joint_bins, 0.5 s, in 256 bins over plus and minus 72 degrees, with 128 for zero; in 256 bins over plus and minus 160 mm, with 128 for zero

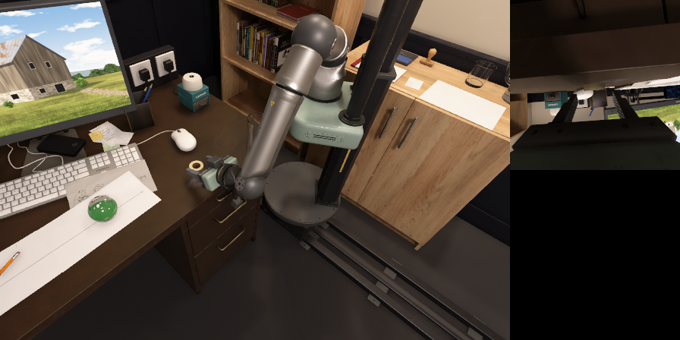R joints -76 60 -7 89 -60 74 -33, 388 428 780, 76 -50 -41, 55 83 0, 66. Torso joints 447. Base. Camera 165 989 1418, 7 -67 -74, -98 -17 6

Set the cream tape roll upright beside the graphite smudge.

130 130 127 129 126 124 130 152 128 128 128 128
